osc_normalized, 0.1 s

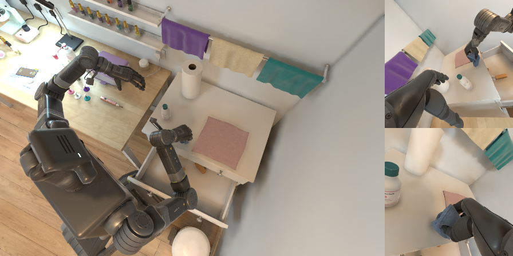R 433 -25 410, 10 0 -99, 98 -19 10, 11, tips 16 37 123, 21 63 125, 4 62 125, -13 59 122, -27 60 109. L 391 279 566, 11 -14 -98, -63 75 -18, 96, tips 15 12 123, 21 -106 124, 4 -106 125, -13 -107 122, -28 -104 102. Base. Camera 148 -302 1397, 33 25 -91, 69 -73 5

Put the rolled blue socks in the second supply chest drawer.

[0.000, 0.000, 0.000, 0.000, 0.000, 0.000, 0.99, 0.000, 0.000, 0.000, 0.000, 0.000, 0.000, 0.000, 0.000, 0.000, 0.000, 0.000, 0.000, 0.000, 0.000, 0.000, 0.000, 0.000, 0.000, 0.000, 0.000, 0.000, -1.00, 0.000, 0.000, 0.000, 0.000, 0.000, 0.000, 0.000, 0.000, 0.000, 0.000, 0.000, 0.000, 0.000, 0.000, 0.000, 0.000, 0.000, 0.000]
